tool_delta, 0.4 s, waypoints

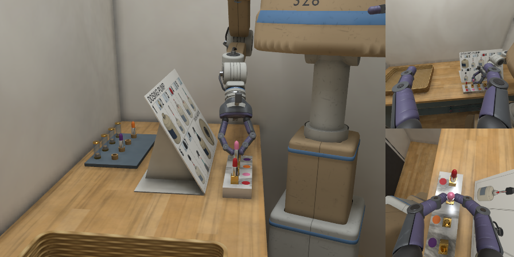R 115 395 1034, -2 79 -62, -100 0 4, 9, tips 0 -12 145, 0 13 146. L 369 25 812, -97 15 17, 18 3 98, 126, tips 0 75 146, 0 -74 147. Base. Camera 1354, 0 30 95, 100 1 0

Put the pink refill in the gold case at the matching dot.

R498500503500500500491t500521489i500467481 L500500501500500500500 B500500500
